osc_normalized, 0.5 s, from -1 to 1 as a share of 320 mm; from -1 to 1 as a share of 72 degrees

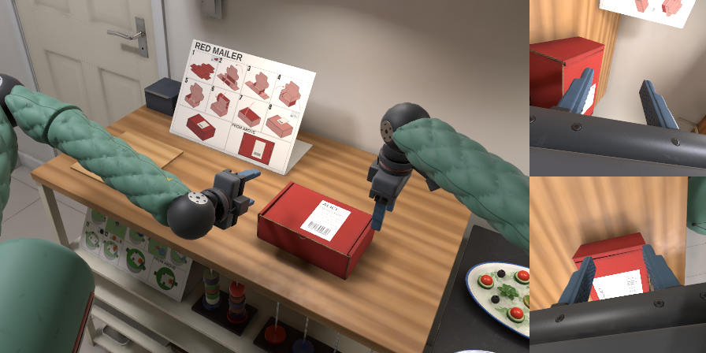R 745 -194 182, 0 0 -100, -100 2 0, 60. L 681 86 168, 95 -3 -31, 31 -1 95, 60. Base. Camera -3 -335 817, 69 39 -61, 52 -85 4

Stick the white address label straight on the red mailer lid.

done
